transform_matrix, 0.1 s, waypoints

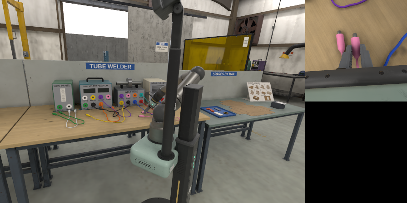R 349 -312 38, 51 27 -82, 46 -89 -1, 16. Base. Camera -348 832 530, 46 -84 -28, -87 -49 5
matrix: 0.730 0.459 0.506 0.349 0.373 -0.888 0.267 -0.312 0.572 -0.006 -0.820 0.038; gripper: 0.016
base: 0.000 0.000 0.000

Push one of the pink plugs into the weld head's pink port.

matrix: 0.797 0.246 0.551 0.380 0.199 -0.969 0.145 -0.324 0.570 -0.005 -0.822 0.082; gripper: 0.000
